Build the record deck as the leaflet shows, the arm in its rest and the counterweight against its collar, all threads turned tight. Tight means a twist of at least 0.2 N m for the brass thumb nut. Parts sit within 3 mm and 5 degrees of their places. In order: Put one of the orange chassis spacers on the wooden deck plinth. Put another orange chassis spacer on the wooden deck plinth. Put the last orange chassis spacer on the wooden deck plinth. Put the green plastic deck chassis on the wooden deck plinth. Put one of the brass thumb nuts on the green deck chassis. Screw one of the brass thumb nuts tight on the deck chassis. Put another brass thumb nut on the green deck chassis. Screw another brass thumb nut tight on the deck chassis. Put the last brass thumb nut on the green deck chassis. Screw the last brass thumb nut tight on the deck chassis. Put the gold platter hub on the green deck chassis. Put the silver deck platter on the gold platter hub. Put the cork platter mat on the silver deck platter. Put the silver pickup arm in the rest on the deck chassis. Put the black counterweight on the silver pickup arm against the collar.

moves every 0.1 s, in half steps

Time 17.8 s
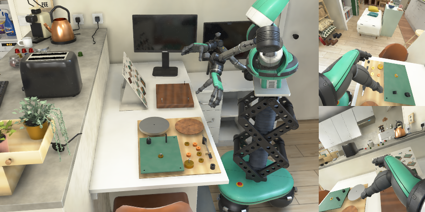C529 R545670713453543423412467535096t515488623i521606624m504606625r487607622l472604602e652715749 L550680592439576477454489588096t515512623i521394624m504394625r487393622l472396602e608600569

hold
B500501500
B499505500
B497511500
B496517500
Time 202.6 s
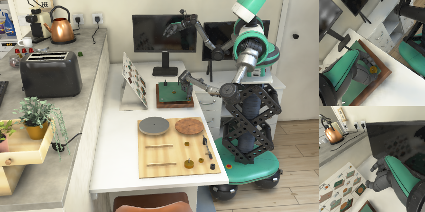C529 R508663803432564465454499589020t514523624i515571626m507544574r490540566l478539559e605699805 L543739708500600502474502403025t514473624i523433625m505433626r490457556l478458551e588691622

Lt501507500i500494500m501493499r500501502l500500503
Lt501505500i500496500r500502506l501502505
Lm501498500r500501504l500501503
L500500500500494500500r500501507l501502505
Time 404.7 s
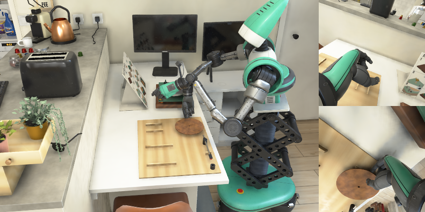C529 R534750659505550414498586550008t515530625i515563626m506544574r490540566l479539560e589690749 L492697641454565561580500560032t515485625i515421625m506456574r490460566l478461560e585717580

Rt500506500i501494500
Rt500505500i501494500
R501498502t500505500i501494500
Rt500505500i501494500
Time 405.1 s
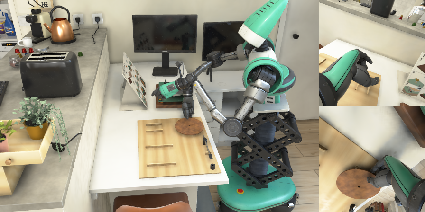C529 R535750658505550414498587550000t515536625i516556626m506544574r490540566l479539560e589690749 L492697641454565561580500560032t515485625i515421625m506456574r490460566l478461560e585717580

Rt500505500i500494500
Rt501507497i501492497r500500499l500500499
Rt502520491i503480490m500500497r500500497l500500497
Rt504532484i506471484l501500497
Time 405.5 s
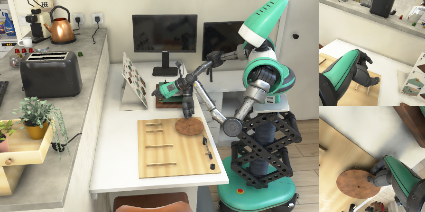C529 R535750658505550413498587550000t515537625i516553626m506544574r490540566l478539559e589690749 L492697641454565561580500560032t515485625i515421625m506456574r490460566l478461560e585717580

Rt504533483i505470482m500500497r500500497
R500498500m500500497r500500497l501501497
R500494500493500500500t504531484m500500497
R501488502486500500500m500500497r500500497
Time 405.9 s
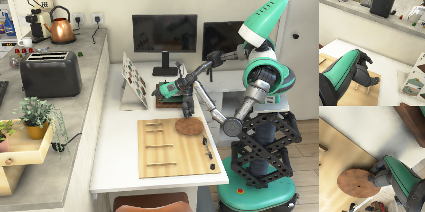C529 R534749658505548412498588548000t515540624i517553625m506544569r490540562l479540555e590691750 L492697641454565561580500560032t515485625i515421625m506456574r490460566l478461560e585717580

R502480503476500499500m500500497r500500497l500500498
R500474504468500498500
R500472504464500499500t506531484i506471483m500500497r500501497l500500498
R498474504464500499500
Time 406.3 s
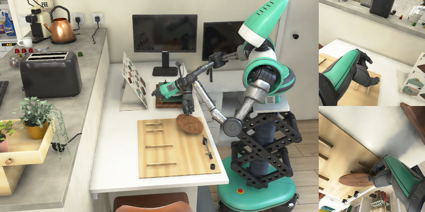C529 R535744659505528404499596528000t512540623i517551624m506544566r490540559l479540553e595695754 L492697641454565561580500560032t515485625i515421625m506456574r490460566l478461560e585717580

R499476503466500498500t508531484m500500497l500501498
R499478503466500498500
R501482502471500499500t509531484i506473484m500501498r500501499e519518507
R500486500478500499500
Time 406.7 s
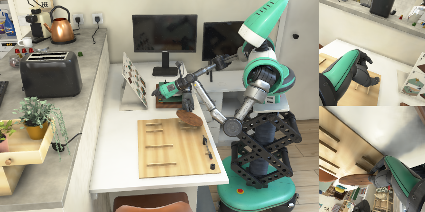C529 R535739659505505400500600505000t512540623i517551624m506544563r490541557l478541551e600700756 L492697641454565561580500560032t515485625i515421625m506456574r490460566l478461560e585717580

hold
R500498500494500499500r500501499l500501500
hold
R500500500500500500500
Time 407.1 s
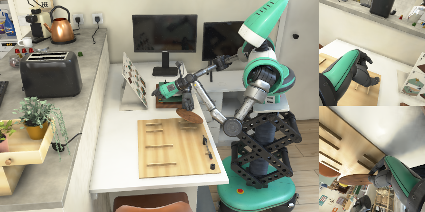C529 R534738659505500400500600500000t512540623i517551624m506545563r490542556l478542551e601701756 L492697641454565561580500560032t515485625i515421625m506456574r490460566l478461560e585717580

R501498502t510532484i506473485r499501499
R501492506502502499500
R502486518501506497500
R501474539500512493500
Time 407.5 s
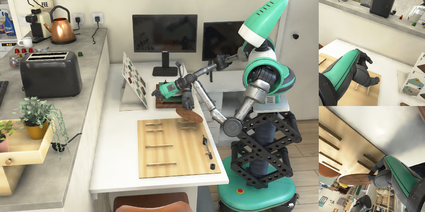C529 R534736661503500400501600500000t513540624i517551624m506545563r490543556l478542551e602700758 L492697641454565561580500560032t515485625i515421625m506456574r490460566l478461560e585717580

R500464561501518490500
R499462583502524487500
R500466594500526486500t511532483
R499470602500526486500
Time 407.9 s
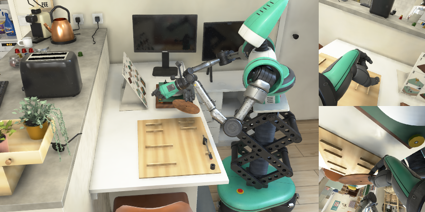C529 R534729677486502401510600500000t513539624i517551624m506545563r490543556l478542551e610695769 L492697641454565561580500560032t515485625i515421625m506456574r490460566l478461560e585717580

R499476604502526485500e550464551
R500482606502528485500e552462546
R497486605502528485500e550468539
R499492604500526486500e549472533
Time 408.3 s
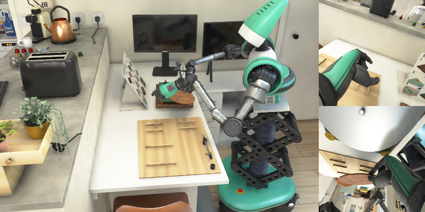C529 R533725700466506406521598499000t513539624i517551624m506545563r489543556l478542551e621687779 L492697641454565561580500560032t515485625i515421625m506456574r490460566l478461560e585717580

R497492605500526486500
R498494607502528485500
R497498605502528485500
R497498605502526485500
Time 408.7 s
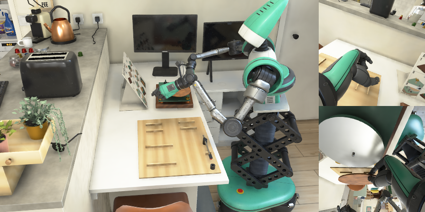C529 R532724723449512415531595494000t513539624i517551624m506545563r489543556l478542551e631682784 L492697641454565561580500560032t515485625i515421625m506456574r490460566l478461560e585717580

R498502603502526485500
R497502594502524487500t512533483i506474486
R497504579501522490500
R499502555500516493500
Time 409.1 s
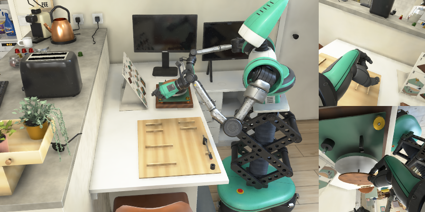C529 R532724743436518425539592489000t514539624i517551625m506545563r490543556l478542551e636679786 L492697641454565561580500560032t515485625i515421625m506456574r490460566l478461560e585717580

R499502533501510494500
R500500514
hold
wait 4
R499500498
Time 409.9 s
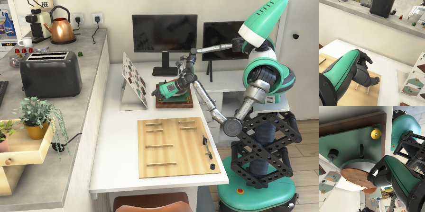C529 R532725748433520428540591488000t516539624i517552625m506545563r489543556l478542551e637678787 L492697641454565561580500560032t515485625i515421625m506456574r490460566l478461560e585717580

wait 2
R502500499
hold
R500500500501500502500
R502502499503500505500
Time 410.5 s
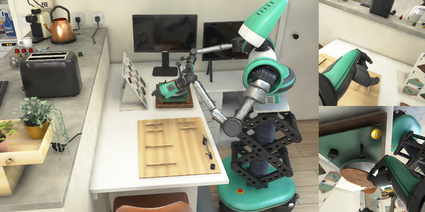C529 R531725748433520428539591489000t516539624i517552625m506545563r490543556l478542551e637678787 L492697641454565561580500560032t515485625i515421625m506456574r490460566l478461560e585717580

R503504498506500510500
R503506498511498517500
R504508500514498522500t508533482
R503510498515498524500
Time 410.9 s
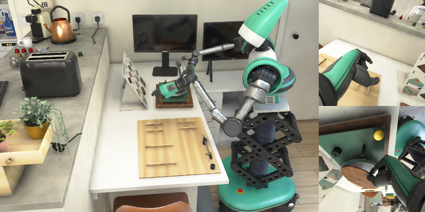C529 R532726747432518429530595495000t517539624i517552625m506545563r489543556l478542551e640677787 L492697641454565561580500560032t515485625i515421625m506456574r490460566l478461560e585717580

R503510498516498523500
R503508498513498520500
R503504498509498515500t506532483i506473485
hold
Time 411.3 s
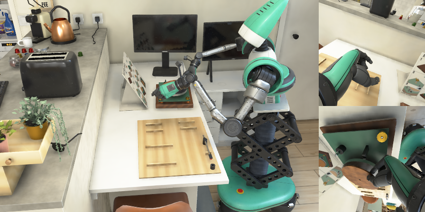C529 R533728747431515429515599506000t517540624i517552625m506545563r489543556l478542551e644676788 L492697641454565561580500560032t515485625i515421625m506456574r490460566l478461560e585717580

R502500499
hold
hold
R500500500505500504500
R498502501511500510500
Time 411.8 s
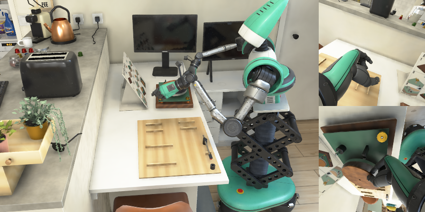C529 R533728747431515429514599507000t517540624i517552625m506545563r489543556l478542551e644676788 L492697641454565561580500560032t515485625i515421625m506456574r490460566l478461560e585717580

R499506503514500510500
R500508500512498509500
R502506499511498503500
R499504498512500493500
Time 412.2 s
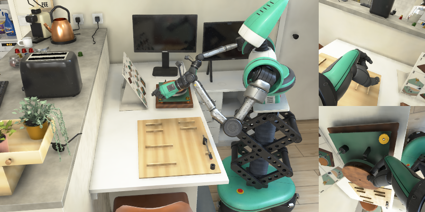C529 R533730747431518430508598517000t517540624i517552625m506545563r489543556l478542551e645676788 L492697641454565561580500560032t515485625i515421625m506456574r490460566l478461560e585717580

R499500498517500485500
R499498498521500480500
R499496498519500481500
R500498500515500486500e477496498
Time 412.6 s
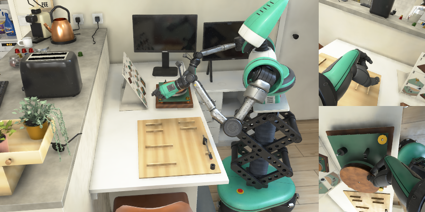C529 R532730747434535434520594529000t517540624i517552625m506545563r489543556l478542551e641676788 L492697641454565561580500560032t515485625i515421625m506456574r490460566l478461560e585717580

R500500500
R500498500503500498500t505531484i506471484
hold
hold
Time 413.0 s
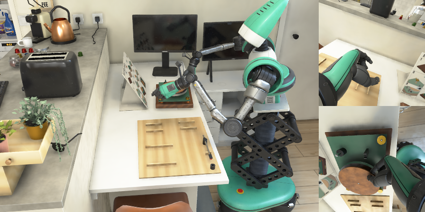C529 R532731747435539435523592532000t517540624i517553625m506545563r489543556l478542551e639675787 L492697641454565561580500560032t515485625i515421625m506456574r490460566l478461560e585717580

R500498500t503524489i504477489
R500496500t501508497i501492497
R500494500t500499500i499500500
R501494502t500498500i499501500
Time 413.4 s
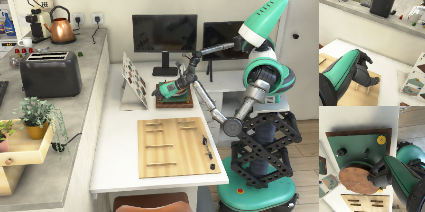C529 R532730747435539435523592532000t516539624i516554626m506545563r489543556l478542551e639675788 L492697641454565561580500560032t515485625i515421625m506456574r490460566l478461560e585717580

R502496503t501498500i500501500
R505498504t501498499i500502499
R509498506t500495500i499506499m500500502r500499501l500499501
R511500510t499495500i499507499m500501504r500499502l500500503
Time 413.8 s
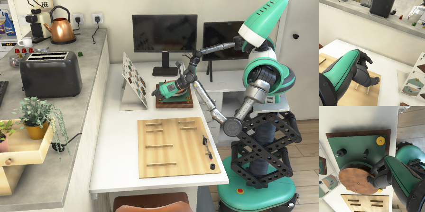C529 R533730748435539435523592532000t517536623i516556625m506545563r490543556l478542551e640675788 L492697641454565561580500560032t515485625i515421625m506456574r490460566l478461560e585717580

R513500513i499505500m500500505r500500505l500499504
R513500513t499498501m500498508r500499504l501498506
R513500513i500500501m500497505r500498507
R512502512m500500503r500499505l501499502
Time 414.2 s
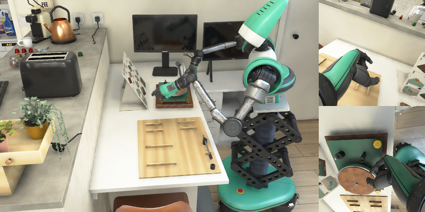C529 R536730751435539435523592532006t516532624i515562625m506543571r490541561l478540557e643673788 L492697641454565561580500560032t515485625i515421625m506456574r490460566l478461560e585717580

Rt499500500m500500502r500499504l500500502
Rm500500502
Rm500500502r500500501
Rm500500502r500500501l501500501
R501498502
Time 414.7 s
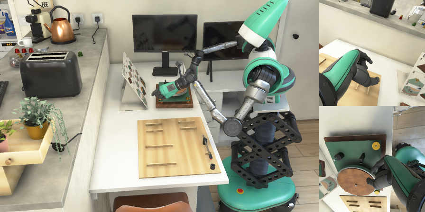C529 R537730752435539435523592532005t515532624i516561626m507543574r490540566l478540559e644673788 L492697641454565561580500560032t515485625i515421625m506456574r490460566l478461560e585717580

R505492504
R508486509l500499500
R514476515
R518468517
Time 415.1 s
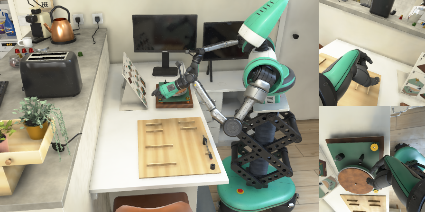C529 R539726754435539435523592532005t515532624i516561626m507543574r490540566l478539559e646671789 L492697641454565561580500560032t515485625i515421625m506456574r490460566l478461560e585717580

R513470513
R507478507
hold
R500496500
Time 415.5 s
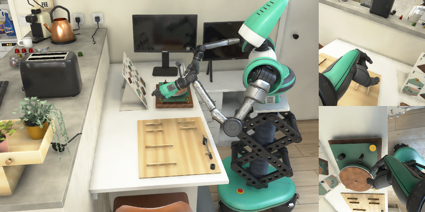C529 R540722755435539435523592532005t515532624i516561626m507543574r490540566l478539559e649669789 L492697641454565561580500560032t515485625i515421625m506456574r490460566l478461560e585717580

hold
hold
B500501500
B498507500
B495517500
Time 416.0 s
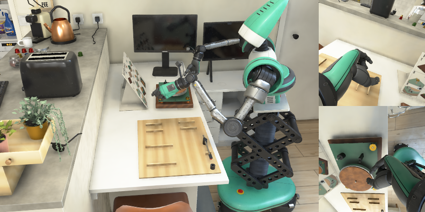C529 R540723755435539435523592532005t515532624i516561626m507543574r490540566l478539559e649669788 L492697640454565560580501560032t515485625i515421625m506456574r490460566l478461560e585717579

B492528500
B489537500
B487544500
B486547500
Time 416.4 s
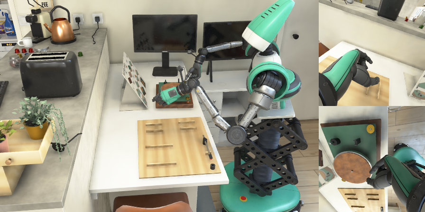C529 R542722736435539435523592532005t515532624i516561626m507543574r490540566l478539559e650669772 L493697621454565561580500560032t515485625i515421625m506456574r490460566l478461560e586717564

B486547500
B487543500
L501498502 B490536500
B492526500
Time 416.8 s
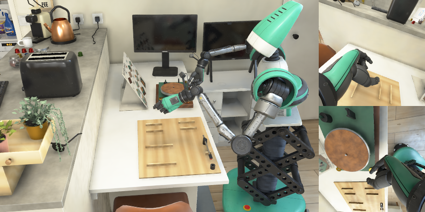C529 R543722718435540435523592532005t515532624i516561626m507543574r490540566l478539559e651669754 L495697603454564561580500560032t515485625i515421625m506456574r490460566l478461560e587717545

B495515500
hold
hold
hold
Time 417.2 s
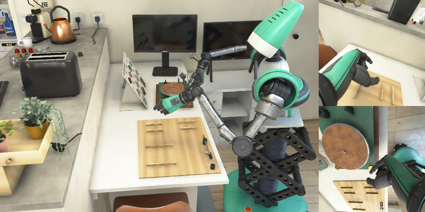C529 R543723716435539435523592532005t515532624i516561626m507543574r490540566l478539559e651669750 L495697602454565561580500560032t515485625i515421625m506456574r490460566l478461560e588717541

hold
hold
hold
hold
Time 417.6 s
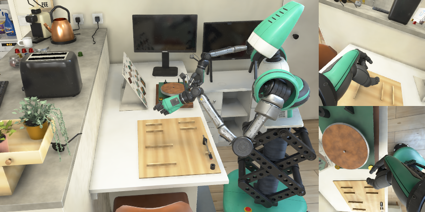C529 R543722716435539435523592532005t515532624i516561626m507543574r490540566l478539559e651669750 L495697601454565561580500560032t515485625i515421625m506456574r490460566l478461560e588717541

hold
hold
Re502508499
hold
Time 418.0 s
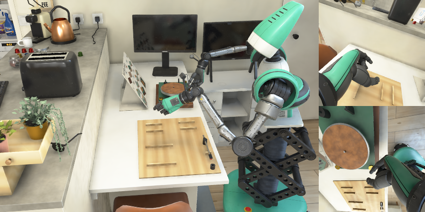C529 R543722716435539435523592532005t515532624i516561626m507543574r490540566l478539559e652669750 L495697601454565561580500560032t515485625i515421625m506456574r490460566l478461560e588717541

Re503518498
hold
Re503520498
Re502524496
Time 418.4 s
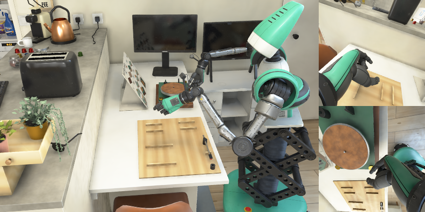C529 R543722716435540435523592532005t515532624i516561626m507543574r490540566l478539559e652673749 L495697602454565561580500560032t515485625i515421625m506456574r490460566l478461560e588717541

Re504528495
R501498502e501526494
Re503534493
hold
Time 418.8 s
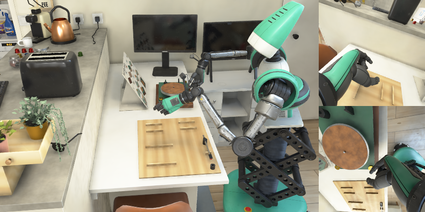C529 R543722716435540435523592532005t515532624i516561626m507543574r490540566l478539559e653679748 L495697602454565561580500560032t515485625i515421625m506456574r490460566l478461560e588717541

hold
hold
hold
R498498489504498502500t500499500i500502500
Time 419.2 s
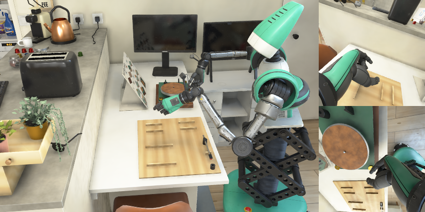C529 R543722716435540435523592533005t515532624i516561626m507543574r490540566l478539559e653680748 L495697602454565561580500560032t515485625i515421625m506456574r490460566l478461560e587717541

R497498476507496503500t500493500i499507500
R497500453513490506500t500489500i499512500
R497502431520484509500t500490500
R496502413523480511500
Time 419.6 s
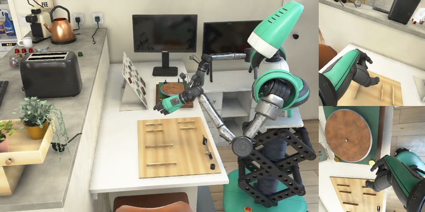C529 R542723704439544434515588545021t515522624i515572626m507543575r490540566l478539559e650683747 L495697602454565561580500560032t515485625i515421625m506456574r490460566l478461560e587717541

R496502406526478512500
R498506402527478514500
R501508403527478514500
R503508402527478514500
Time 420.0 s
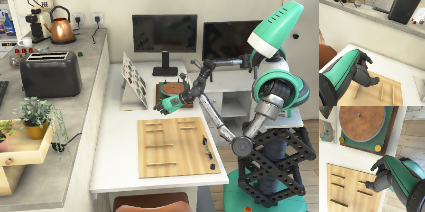C529 R542725684446552434498578563023t515521624i515573626m507543575r490540566l478539559e641693743 L495697602454565561580500560032t515485625i515421625m506456574r490460566l478461560e587717541

R505508401527478514500
R507510401527476514500
R510510402527476514500
R511512404527478514500
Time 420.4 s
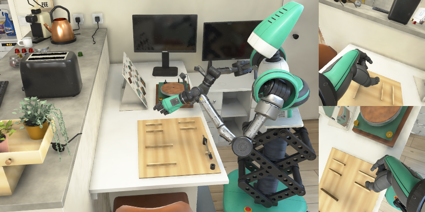C529 R543728663452561437479562575023t515521624i515573626m507543575r490540566l478539559e630702734 L495697602454565561580500560032t515485625i515421625m506456574r490460566l478461560e587717541

R513514403527478514500
R516514403529478513500e442526444
R516514403529478513500e442520440
R518516404527478514500e444518436
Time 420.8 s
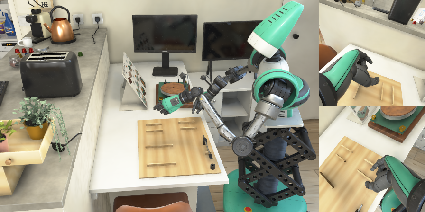C529 R546731642456569443461543582023t515521624i515573626m507543575r490540566l478539559e617708722 L495697602454565561580500560032t515485625i515421625m506456574r490460566l478461560e588717541

R521518405526478512500e449518433
R521518405526476512500e450514427
R523518404527476514500e453510423
R526520404527478514500e456506421
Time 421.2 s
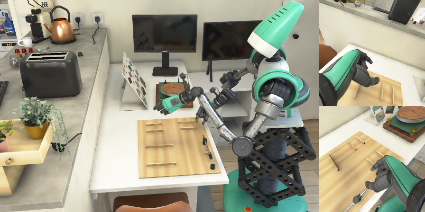C529 R551736622459576450444521580023t515521624i515573626m507543575r490540566l478539559e606711707 L495697602454565561580500560032t515485625i515421625m506456574r490460566l478461560e588717541

R528518408526478512500e461502418
R527518415525480510500e469500423
R525518426522482510500e476500430
R516512446517486508500e483498449
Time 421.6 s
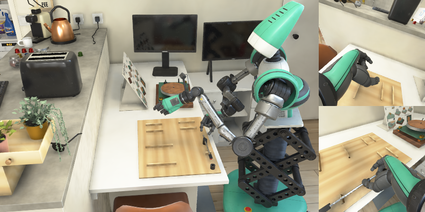C529 R556740605459581459432503573023t515521624i515573626m507543575r490540566l478539559e599712691 L495697601454565561580500560032t515485625i515421625m506456574r490460566l478461560e588717541

R511506468509490504500e491498470
R505502485504496502500
R502500496
hold
hold
